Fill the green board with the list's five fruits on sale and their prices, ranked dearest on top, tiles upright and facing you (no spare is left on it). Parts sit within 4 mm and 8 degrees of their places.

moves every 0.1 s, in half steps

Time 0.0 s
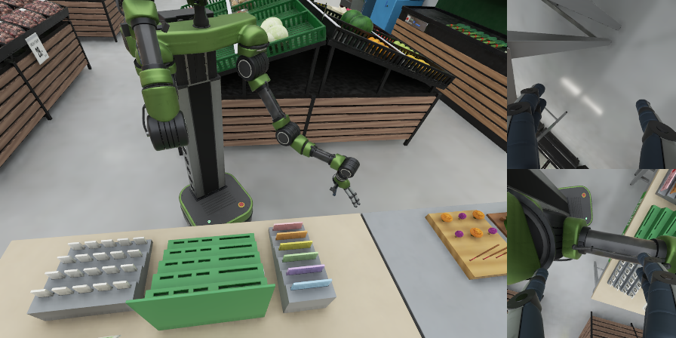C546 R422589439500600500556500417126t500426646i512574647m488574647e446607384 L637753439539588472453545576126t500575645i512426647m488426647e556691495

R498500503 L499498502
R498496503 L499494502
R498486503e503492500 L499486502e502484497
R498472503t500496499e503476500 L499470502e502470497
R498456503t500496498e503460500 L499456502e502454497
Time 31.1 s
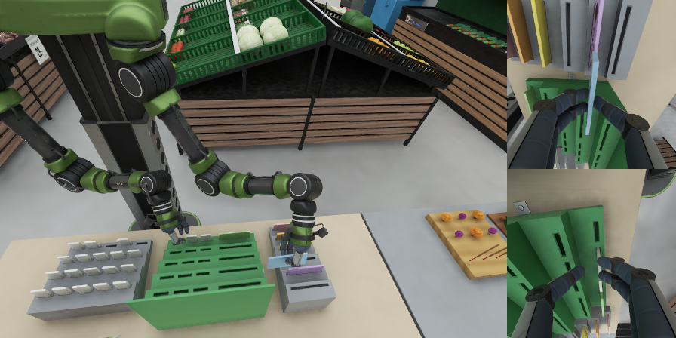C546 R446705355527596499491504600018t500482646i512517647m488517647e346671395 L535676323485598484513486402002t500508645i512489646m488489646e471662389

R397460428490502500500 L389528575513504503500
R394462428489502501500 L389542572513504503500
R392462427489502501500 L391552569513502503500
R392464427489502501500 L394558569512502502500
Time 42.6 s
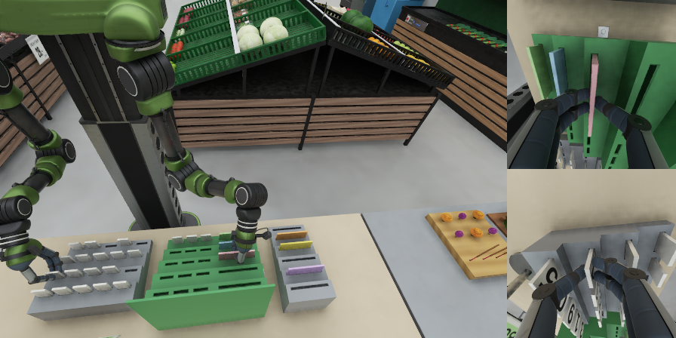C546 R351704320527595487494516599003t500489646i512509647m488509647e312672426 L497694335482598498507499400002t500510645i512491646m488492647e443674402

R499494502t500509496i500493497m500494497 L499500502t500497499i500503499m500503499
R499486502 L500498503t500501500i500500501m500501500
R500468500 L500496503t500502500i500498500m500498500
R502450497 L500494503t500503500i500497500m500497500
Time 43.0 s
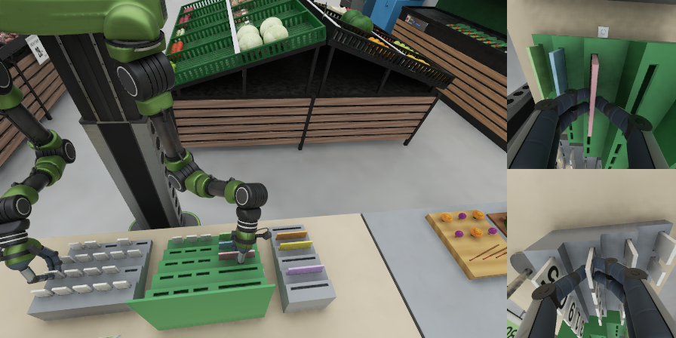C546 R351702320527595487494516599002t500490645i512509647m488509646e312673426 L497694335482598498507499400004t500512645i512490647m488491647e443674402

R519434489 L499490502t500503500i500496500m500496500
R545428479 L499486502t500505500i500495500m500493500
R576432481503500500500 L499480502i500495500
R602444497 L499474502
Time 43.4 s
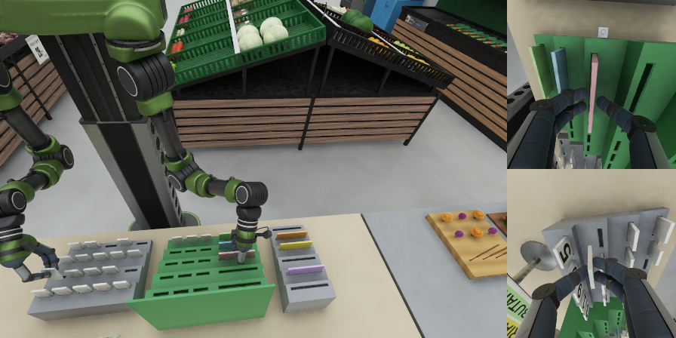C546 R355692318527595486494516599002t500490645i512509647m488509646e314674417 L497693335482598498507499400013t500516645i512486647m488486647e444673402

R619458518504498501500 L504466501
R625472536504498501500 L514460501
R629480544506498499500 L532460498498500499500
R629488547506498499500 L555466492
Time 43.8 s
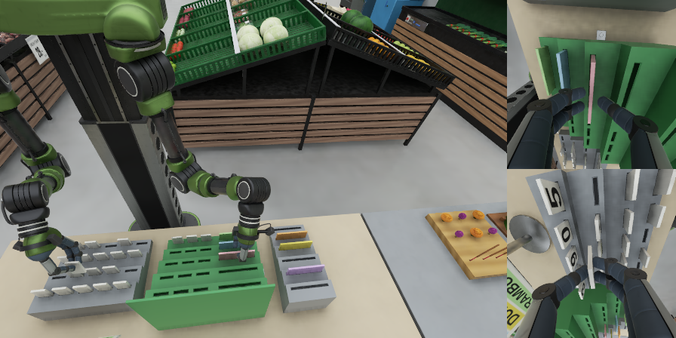C546 R377685321526596489493513599002t500490645i512509647m488509646e316675406 L499687335482598498507499400017t500517645i512483647m488483647e447673400

R630494545507498498500 L572474486496498499500
R631500541506498499500 L585480483493498499500
R631504538508498499500 L591486483490498500500
R631506538 L592490484488496498500
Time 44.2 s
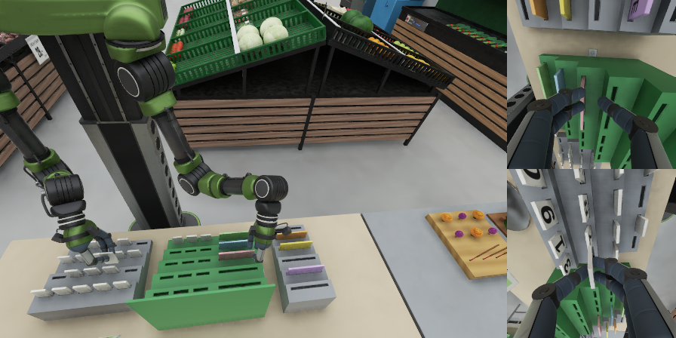C546 R399685328526596493492510599002t500490645i512509647m488509646e325675398 L512683332482598495508496400017t500517645i512483647m488483647e457669395

R631510538508498499500 L591492483488496498500
R631512538 L589492484488496498500
R629512537506498499500 L591492483490496497500
R629514537506498499500 L591492483490496497500
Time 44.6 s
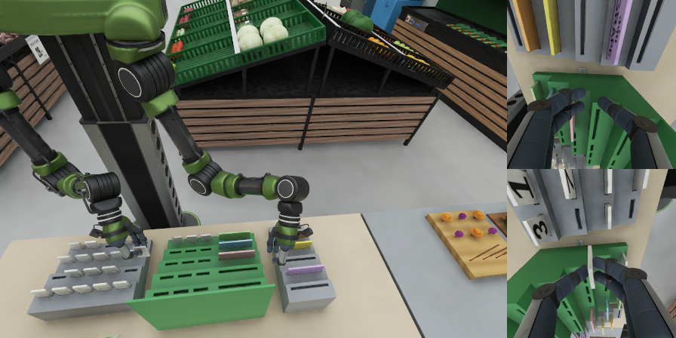C546 R421687334526597497491506599002t500490645i512509647m488509646e338673392 L528683329483598488510490401017t500517645i512483647m488483647e467664392

R629516537506498499500 L591494483490496497500
R631518535506498499500 L591494483490496497500
R631518535506498499500 L584496485491496498500
R629518534 L575496486
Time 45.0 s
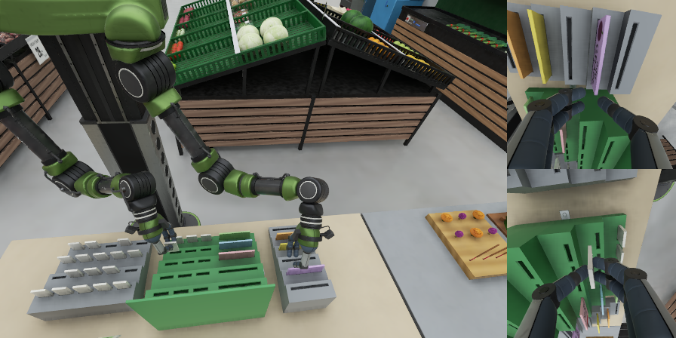C546 R444691340525597500490502599002t500490645i512509647m488509646e353668389 L543682325484597483512485402017t500517645i512483647m488483647e477658389

R620520532t500506497i500492496m500493497 L560500489
R607522529 L542504492
R582524525 L527508496498500499500
R553524517 L511510499
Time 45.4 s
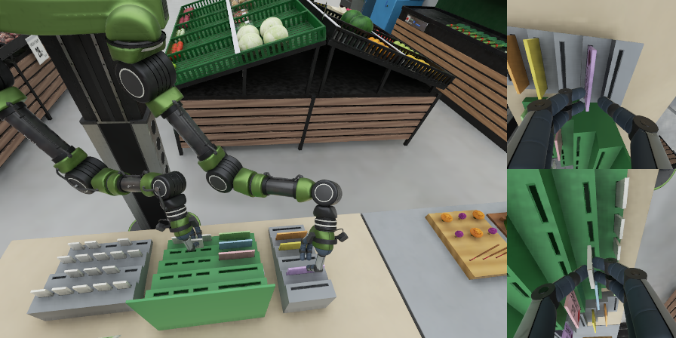C546 R463695345525597501490501599002t500490644i512508646m488509646e366661388 L552683323484597481513483402017t500517645i512483647m488483647e483653387

R528520510 L504510501
R511518506 L499508502
R503510502 L498506503
L496502502
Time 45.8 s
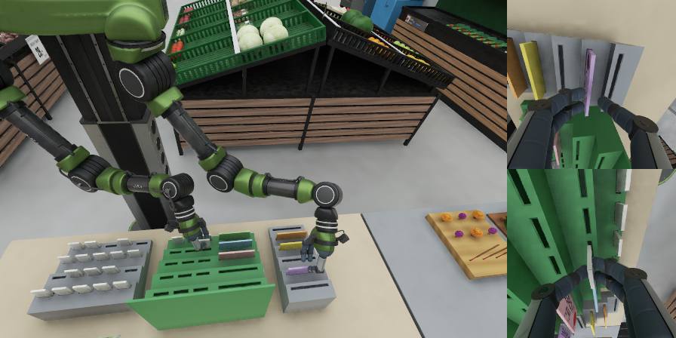C546 R466698346526597501490502599002t500490644i512508646m488509646e369660388 L553685323484597481513483402017t500517645i512483647m488483647e483653387

hold
hold
R496506502501500498500 L499506502
R495514503503502500500 L497516500500500497500
R495522503 L497534500
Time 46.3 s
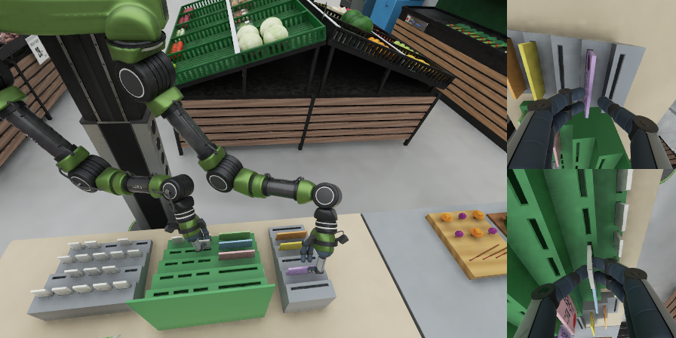C546 R466699346526597502490501599002t500490644i512508646m488509646e368660388 L553686323485597481513483402017t500517645i512483647m488483647e483654388

R496524502 L496544502t500497501i500504500m500505500
R497526500 L499542502t500496501i500505500m500506500
R498526499503500500500 L499532502t500496500i500505500
Lt500494500i500505500m500506500
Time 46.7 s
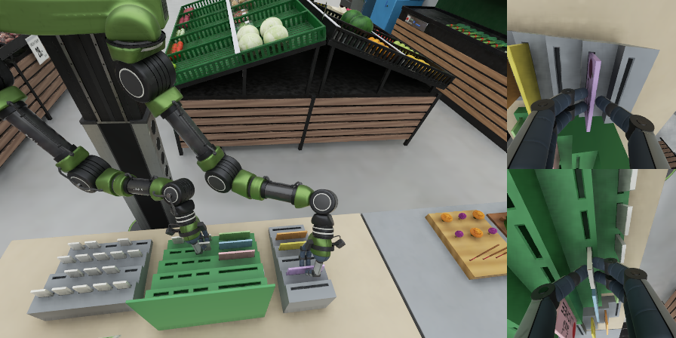C546 R466704346526597503490500600002t500490644i512508646m488509646e368660388 L553693323485597481512483402010t500514646i512487647m488488647e482655388

L498506503t500494500i500505500m500506500
Lt500495500i500505500m500506500
Lt500499499i500501499m500502499
Lt500495497i500503498m500504497
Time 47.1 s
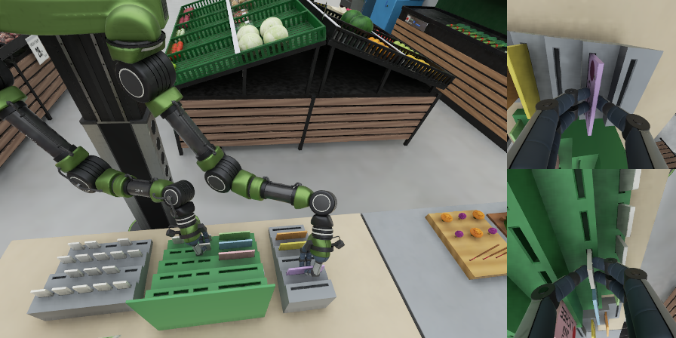C546 R466705346526597504490499600002t500490644i512508646m488509646e368660388 L553694323485597481513483402004t500511646i512490647m488491648e482655388

Lt500492496i500505498m500506497
Rt500503499i500497499m500497499 L497496500t500490496i500506498m500508497
Rt500501500i500499500m500499500 L497488500
R498494503t500499500i500501500m500502500 L497480500t500492497m500508497
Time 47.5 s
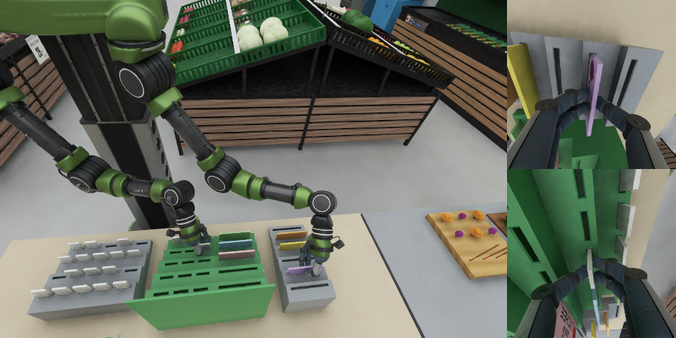C546 R466705346526597504490499600002t500490644i512509646m488509646e368660388 L553694323485597481513483402002t500510645i512490647m488491647e482655388

R498492503t500497500i500503500m500503500 L499468502
R498484503t500496500i500504500m500504500 L492458501i500506497
R499474502t500494500i500507500m500505500 L480446502
R491460498t500496501m500505500 L460442502
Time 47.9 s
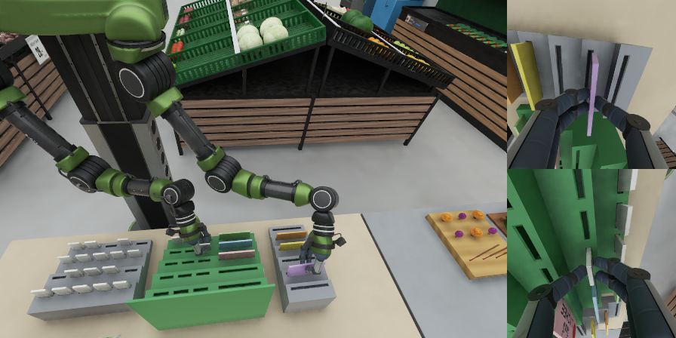C546 R466703346526597504491499600011t500485645i512513647m488513647e368660388 L552688323486597481512483402002t500510645i512490646m488491647e482655388

R477450490 L439442500502500501500
R453448475 L417446498504500501500
R424454460497500500500t500499500 L406450496507500501500
R402464447494500501500 L400458497509502502500
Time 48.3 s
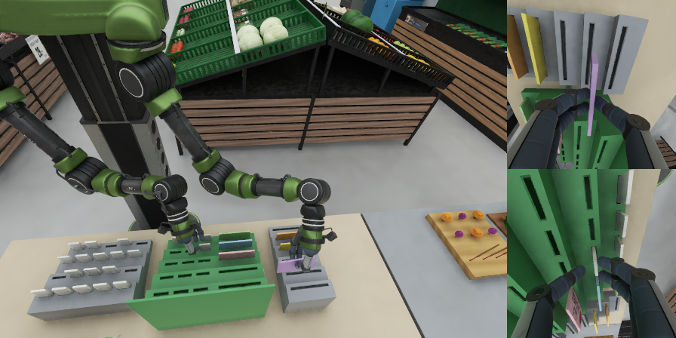C546 R461695343526597503490499600017t500483646i512517647m488517647e365662387 L541679323486597483513485402002t500509645i512490646m488491647e475659388

R389470440493502499500 L398466496512502502500
R383474438490502500500 L397476497513502503500
R383476438488502498500 L394484498513502503500
R383476438486502499500 L394490498513504503500
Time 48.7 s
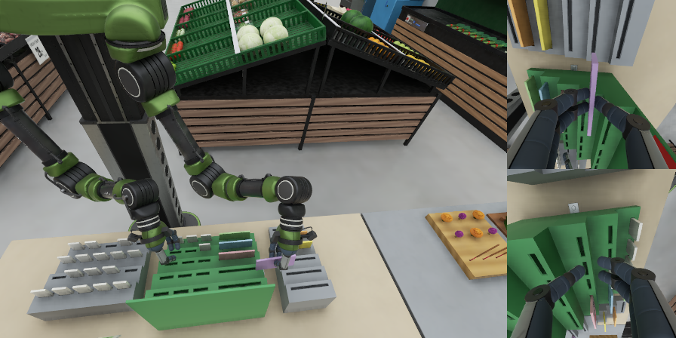C546 R442690332527596498491504600018t500482645i512517647m488517647e353667386 L524675322485598490512491401002t500509645i512490646m488491647e467663387

R385476436486502499500 L394492498512504502500
R385478436487502500500 L397496497510502503500
R383482435487502500500 L403498497
R391486438 L417500498504500501500
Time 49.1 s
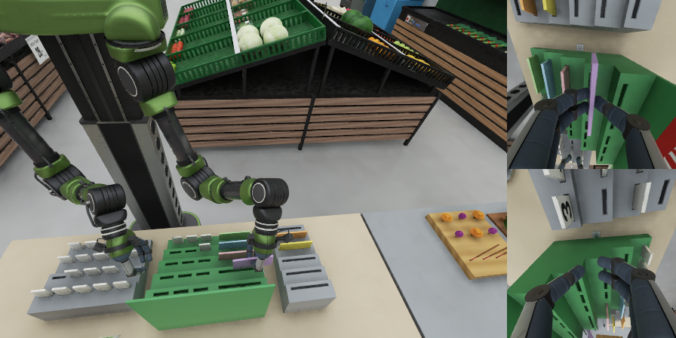C546 R426687322527596492492511599018t500482645i512517647m488517647e342671388 L509674321484599495510497401002t500509645i512490646m488491647e459667388

R401490444493500499500 L436504500
R424498457 L456508501
R450510473 L476512501
R473516486 L487514500
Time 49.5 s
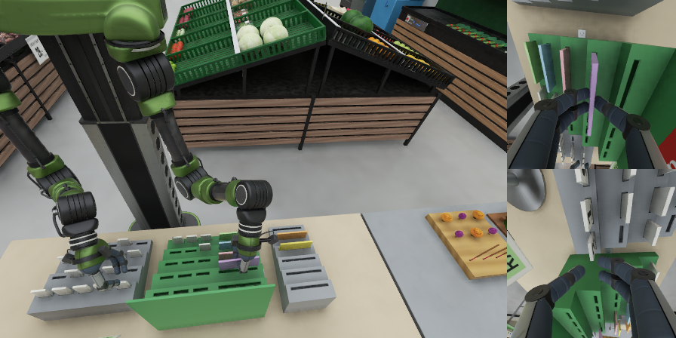C546 R409686312528595488492515599018t500482645i512517647m488517647e335673389 L498676321484599497510499401002t500509645i512490646m488491647e454669390

R488516496 L496512502
R493510499
R496506502 L499502502
hold
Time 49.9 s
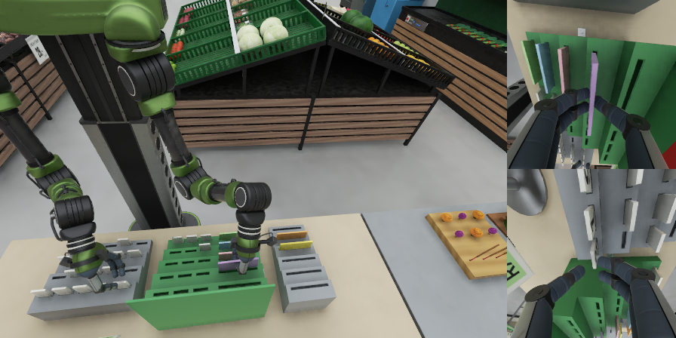C546 R408689311527595488492515599018t500482645i512517647m488517647e334673389 L498678321483599497510499401002t500509645i512490646m488491647e453669390

hold
hold
R499506502500502500500 L498504503497502500500
R500516503499502502500 L498512503495504503500
R499532504 L498520503
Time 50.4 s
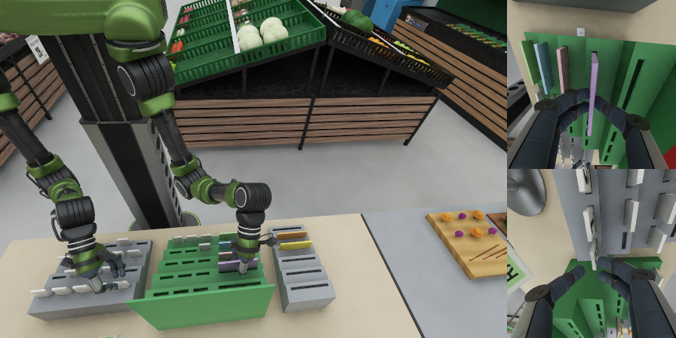C546 R408689311527595488493515599018t500482645i512517647m488517647e333673390 L498678321483599496510498400002t500509645i512490646m488491647e453669391

R498544503t500504500i500495500m500496500 L498524503
R496544502t500505500m500495500 L497526500500500500500
R497534500t500505500i500495500m500495500 L497526500503500500500
R499520502t500505500i500494500m500495500 L497518500
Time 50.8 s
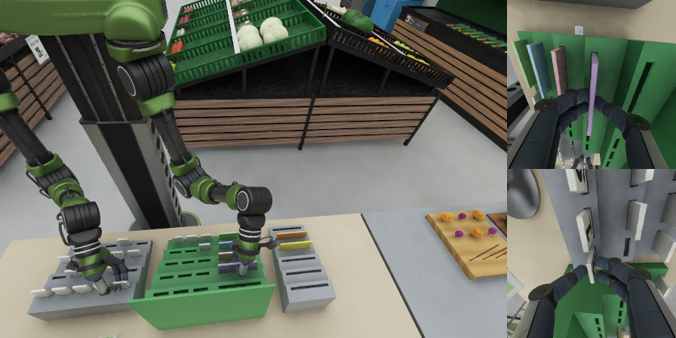C546 R408697311526596487493515599009t500486645i512513647m488513647e332674391 L498683321482598496509497400002t500509645i512490646m488491647e451670392

R499508502t500505500i500494500m500495500
Rt500505500i500494500m500495500
Rt500501499i500498499m500499499
Rt500504498i500496498m500497498
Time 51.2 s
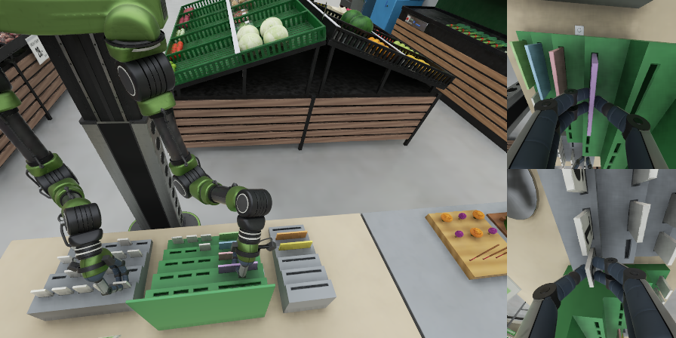C546 R408698311527596487493515599004t500489646i512509648m488510647e331674392 L498684321482598496509498400002t500509645i512490646m488491647e451670392

Rt500507496i500494497m500495497
R499496502t500509496i500493497m500494498 L497498500t500497499i500503499m500504498
R499488502 Lt500501500i500500501m500501500
R499476502 L499494502t500502500i500498500m500498500
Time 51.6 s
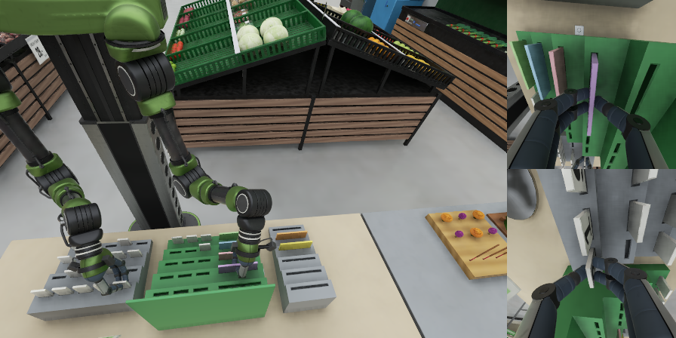C546 R408698311526596487493515599002t500490645i512509647m488509646e332674391 L498684320482598496509498400002t500510645i512490646m488491647e451670392

R499462502 L499490502t500503500i500497500m500497500
R507456508 L499480502t500503500i500496500m500496500
R521456522 L497470500t500506500i500494500m500493500
R541462538501500498500 L507458508i500496500
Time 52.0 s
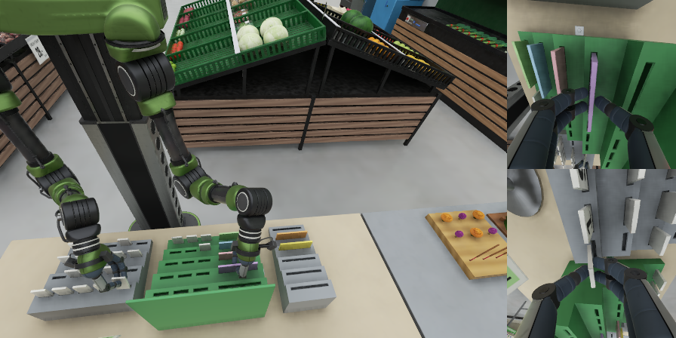C546 R409692312526596487493515599002t500490645i512509647m488509647e333673390 L498683320482598496509498400009t500513645i512487647m488487647e452670392

R563470556503500500500 L523452519
R578478565506500499500 L551456536498500499500m500499499
R588484573509498502500 L581472552496498499500
R591486572512496502500 L604496565493498499500
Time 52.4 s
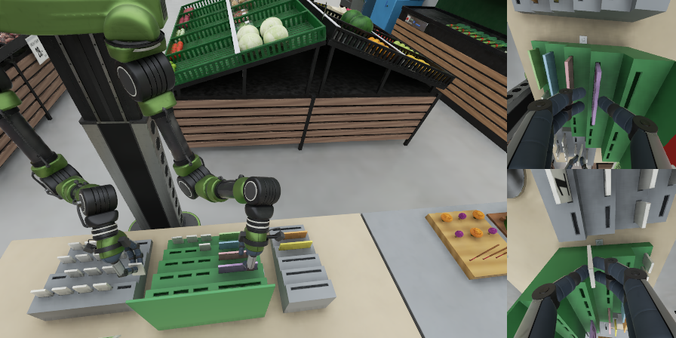C546 R419688321527596489493513599002t500490645i512509647m488510647e340672389 L503676323482598496509497400018t500518645i512484647m488483647e457668390

R591490572513496500500 L616516570488496498500
R590500570513496500500 L617532568487496497500
R589512568513496500500t500506498i500493497m500493497 L616542567487496497500
R587524564510496500500 L614546565487496497500
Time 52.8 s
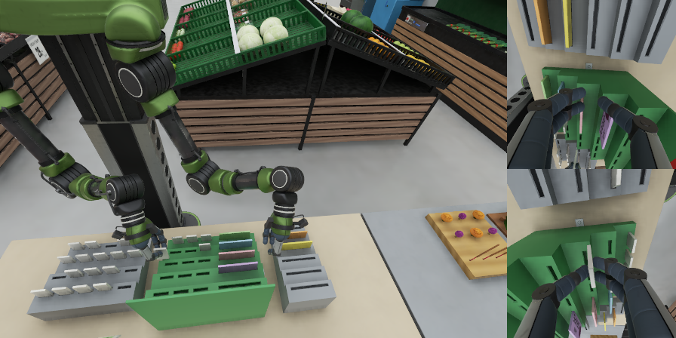C546 R437687334526597497491506599002t500490645i512509647m488509647e349669388 L525680336483598488511490401017t500518645i512483647m488483646e464666395

R585534560510498500500 L615550564487496497500
R575538550 L608550560490496497500
R560536540 L597548555
R540532527 L576544543497498498500
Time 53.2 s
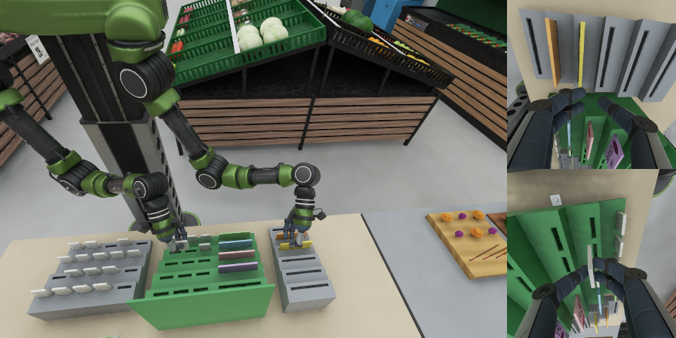C546 R449692342525597501490501599002t500490645i512509647m488509646e357666389 L541687344484597482513484402018t500518645i512483647m488483646e472664399

R522526517 L549536529
R508520509 L525528517
R502514504 L508520509
L500512503
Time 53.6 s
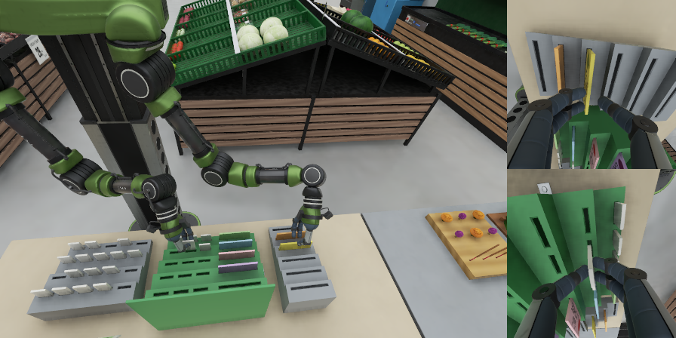C546 R453697345525597501490501599002t500490645i512509647m488509646e358666389 L550694349484597481513483402018t500518645i512483647m488483646e475662400

hold
hold
hold
L498498503
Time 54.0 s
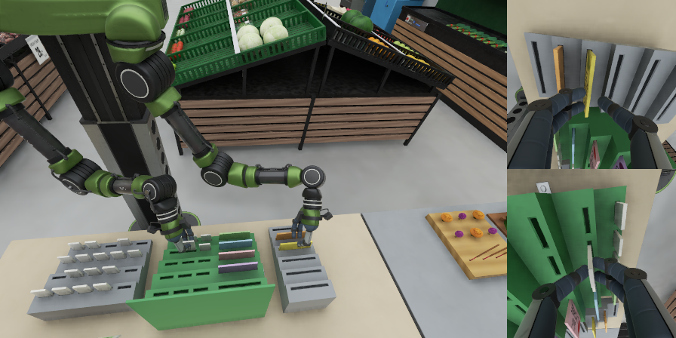C546 R453698345526597502490501599002t500490645i512509647m488509646e358666389 L550695349485597481513483402018t500518645i512483647m488483646e475662400

hold
hold
hold
R496498502
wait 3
R496506502501500498500 L497506500
R496514502 L498516499
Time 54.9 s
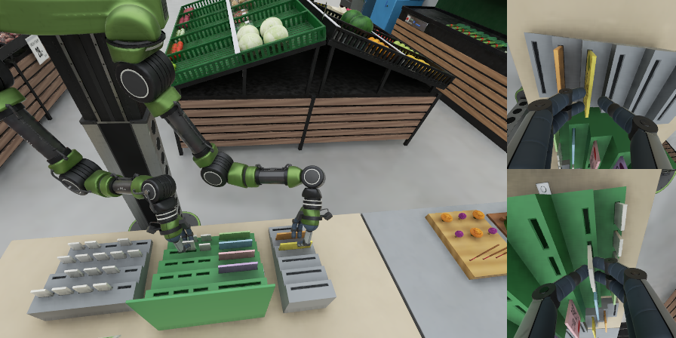C546 R453698345526597502490501599002t500490645i512509647m488509646e358666390 L550696349485597481513483402018t500518645i512483647m488483646e475662400

R496524502 L497532500
R497526500503500500500 L497542500498500499500t500496500i500504500m500503500
R497528500 L496542502i500505500m500504500
R497526500504500501500 L499532502t500495500i500505500m500504500
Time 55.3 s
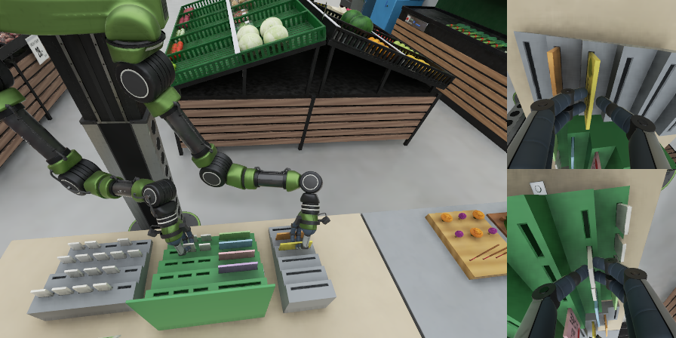C546 R453702345526597503490500599002t500490645i512509647m488509646e357666389 L550702349485597481513483402013t500515645i512486647m488485646e474663401

R497518500503500500500 L499518502t500495500i500505500m500504500
Lt500495500i500505500m500504500
Lt500495500i500506500m500504500
Lt500501500i500500499m500504500
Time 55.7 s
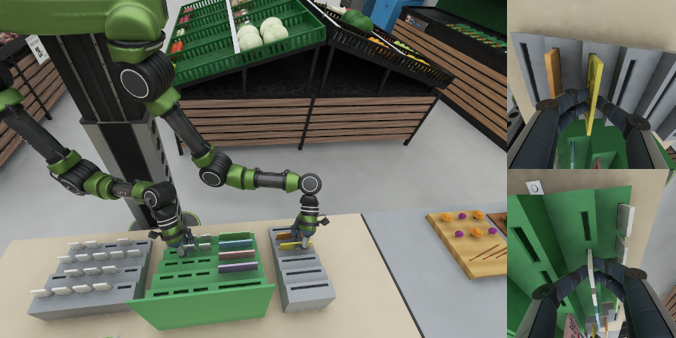C546 R453705344526596504490498599002t500490645i512509647m488509646e357666389 L550704349485597481513483402004t500511646i512490647m488489646e474663401

Lt500501500i500500499m500505500
Lt500496498i500504498m500501499
Rt500503499i500496499m500497499 L499496502t500491497i500507498m500502499
R498498503t500499500i500500501m500500501 L499490502t500488495i500509497m500504497
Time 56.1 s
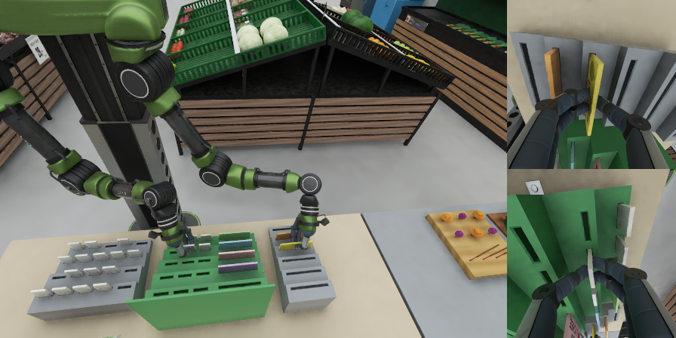C546 R453705344526596504490498599002t500490645i512509647m488509647e357666389 L550704349485597481513483402003t500510645i512490647m488490647e474663401

R498496503t500498500i500502500m500502500 L499478502t500490496
R499492502t500497500i500503500m500503500 L497466500m500506498
R499484502t500497500i500504499m500504499 L491452498t500492497m500506498
R499470502t500494500i500507500m500506500 L483438492
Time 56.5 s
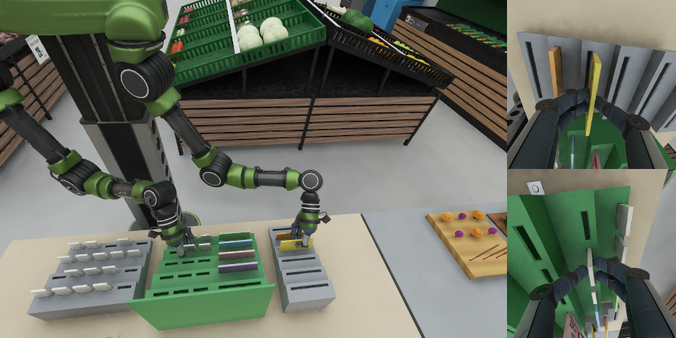C546 R453703345526596504490498599009t500486645i512512647m488513646e357666389 L550699349485597481513483402002t500509645i512491647m488490646e474663400

R488460498t500496500 L471426482
R473450492t500497500i500504500 L457420473
R445452479 L445420466
R415460465 L437422460
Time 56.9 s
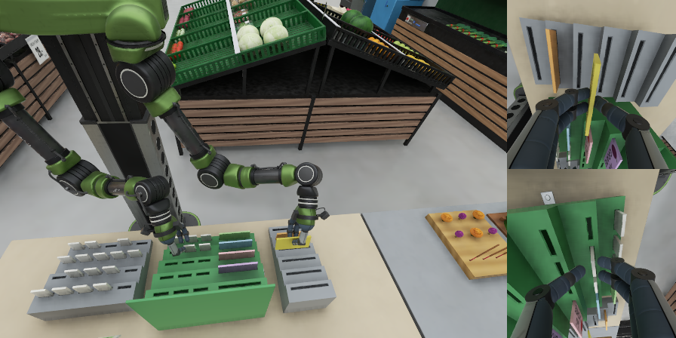C546 R448696342526596504490498599017t500483645i512517647m488517647e356667389 L543686344485597481513483402002t500509645i512491647m488490646e472663399

R388470454497500500500 L434424458502502501500
R376476450494500501500 L432424456
R372478449493502499500 L432426456
R373480450490502500500 L430430457
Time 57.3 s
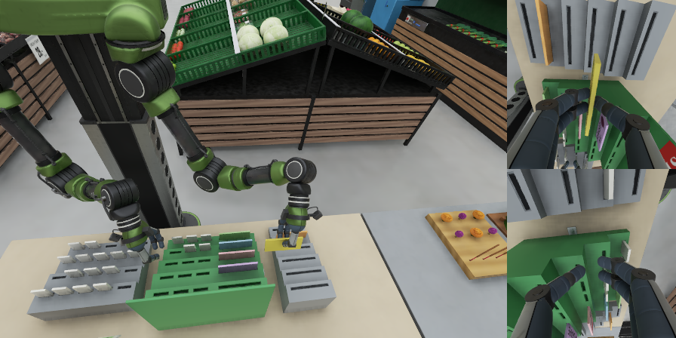C546 R428692334527596502490501600018t500483645i512517647m488517647e344671390 L533674336485597482512484402002t500509645i512491647m488490646e470664395

R373482450490502500500 L428438453500502500500
R372482449490502500500 L424446447
R372484449490502500500 L424456442500502500500
R371484450489502501500 L420468436500502500500
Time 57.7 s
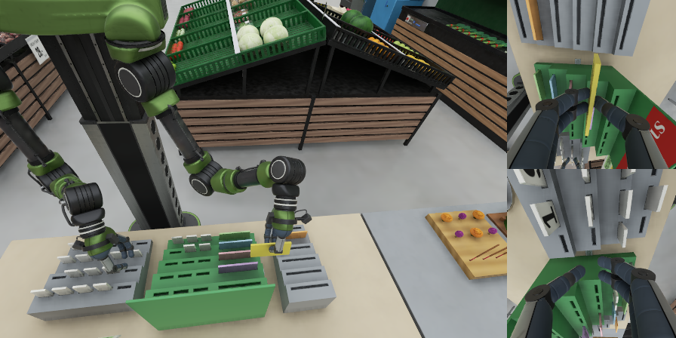C546 R407689325527596496491507599018t500483645i512517647m488517647e332674393 L521665327485597482511484402002t500509645i512491647m488490646e467664391

R372484449487502500500 L420478434
R372484449490502500500 L418488432500502500500
R372486449490502500500 L423494433
R372486449493502499500 L426498439
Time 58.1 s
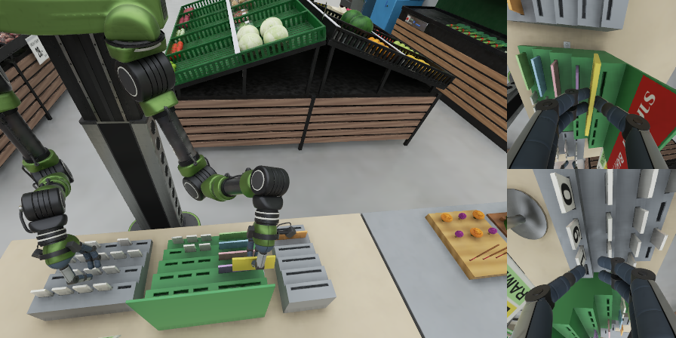C546 R386687315528596490492512599018t500483645i512517647m488517647e323675398 L508664315485597483510484402002t500509645i512491647m488490646e462665386

R378490451493502499500 L437504447499502502500
R391494457 L452510461
R414502467 L469514475
R441510478499500502500 L482516488
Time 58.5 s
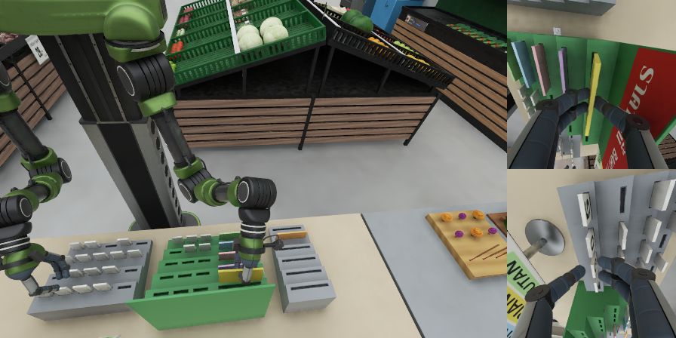C546 R369686308528595488493515599018t500483645i512517647m488517647e319675401 L500666308484597483510484402002t500509645i512491647m488490646e458666384

R466516488 L491514495
R484516498 L494512501t500493497i500510496m500507497
R494512501
hold
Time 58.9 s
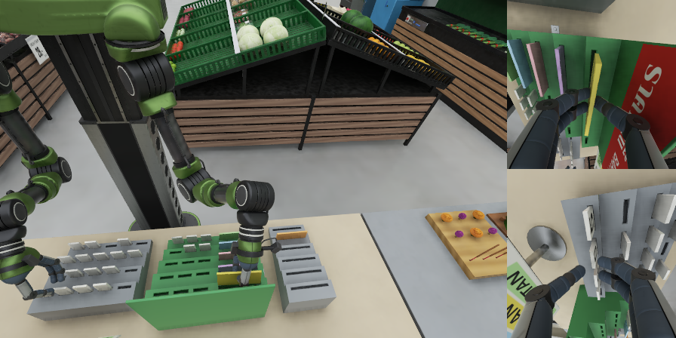C546 R366688307528595488493515599018t500483645i512517647m488517647e319675403 L499668308484597483510484402002t500509645i512491647m488490646e457666385

R499502502 L499500502
hold
L499498502
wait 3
R499508502 L498506503500494500500
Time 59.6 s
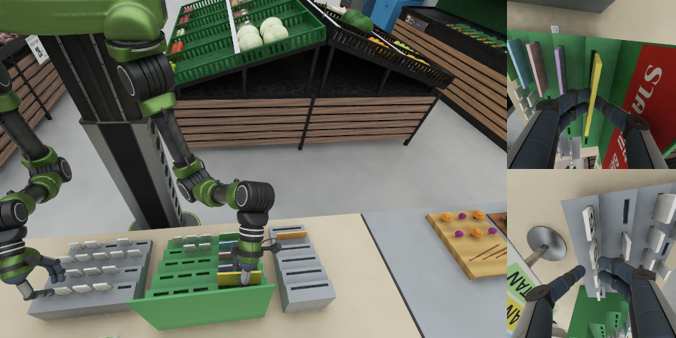C546 R366689307527595488493515599018t500483645i512517647m488517647e319675403 L499668308484597483510484402002t500509645i512491647m488490646e457666385

R499518502499502502500 L499512504497488500500
R499534502 L499518504497488500500
R498544503t500503501i500495500m500495500 L499518502
R498544503t500504501i500494500m500494500 L498518499493498499500
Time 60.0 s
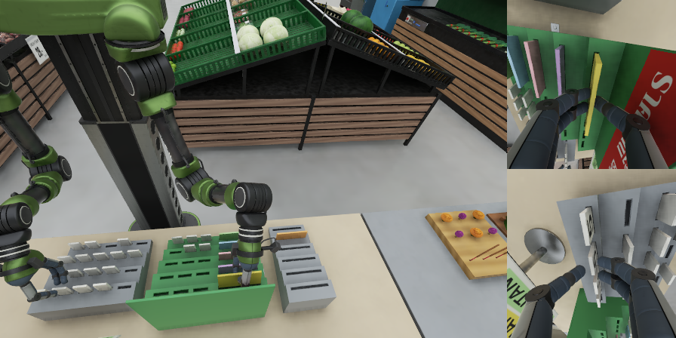C546 R366693307527596487493515599016t500483645i512516647m488516647e318675405 L500670308485597481515483403002t500509645i512491647m488490646e455668387

R499534502498500499500t500504500i500494500 L498518496488500498500
R499520502t500506500i500494500m500494500 L499516494483500496500
Rt500506500i500494500m500494500 L498516496481500498500
Rt500505500i500494500m500494500 L497510498486500499500
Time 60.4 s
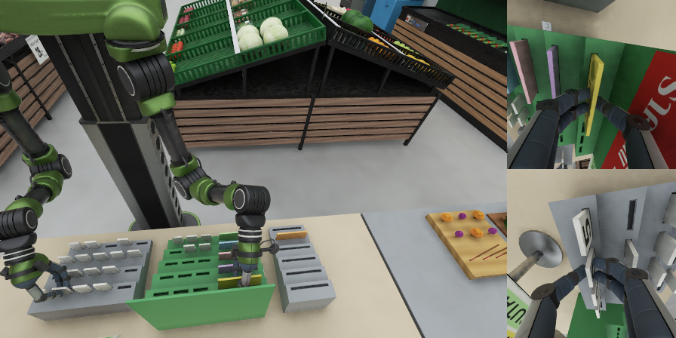C546 R366698307527595487493515599004t500489646i512510647m488510647e317675406 L500674307486595473515475404002t500510645i512491647m488491646e452670391

Rt500502499i500498499m500498499 L498504499491500498500
Rt500506497i500496498m500496498
Rt500509495i500494496m500494496
Rt500509496i500493497m500493497
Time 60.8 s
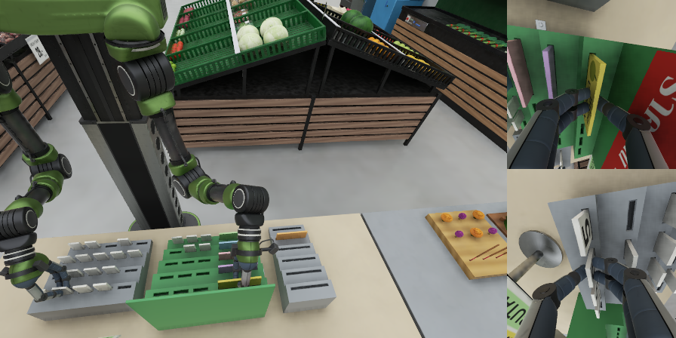C546 R366698307527595487493515599002t500489646i512509647m488509647e317675407 L500674307487594470515472405002t500510645i512491647m488491646e451670392

Rm500493497
R497494500 Lt500496499i500505498m500503499
R497486500 Lt500499500i500500501m500500501
R499472502 L499494502t500501500i500498500m500498500
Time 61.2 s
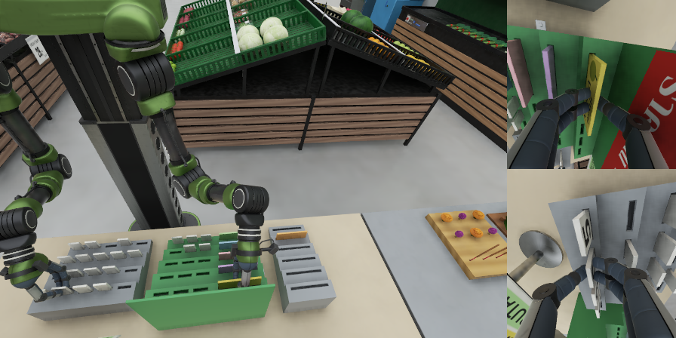C546 R366697307527595487493515599002t500490645i512509647m488509647e317675406 L500674307487594470515472405004t500511646i512491647m488491646e451670392

R498456503 L499490502t500502500i500497500m500497500
R500438516 L499482502t500504499i500496499m500496499
R504424534 L498472503t500506499i500493500m500494500
R521426550503498500500 L504462511
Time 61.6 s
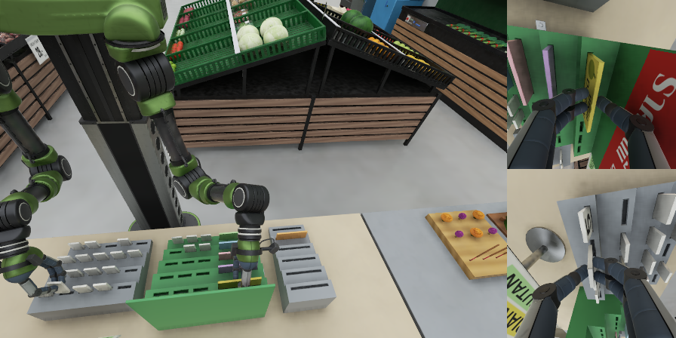C546 R366689309527595487494516599002t500490645i512509647m488509647e318675405 L500672306487594470515472405012t500515645i512487647m488487646e452670391

R546444557 L513456526i500496500
R576468556506498499500 L530464549t500507500i500493500m500493500
R600488551507498501500 L551480577502500501500t500514500i500486500m500485500
R612502549507498501500 L568496598504500501500t500518500i500482500m500482500
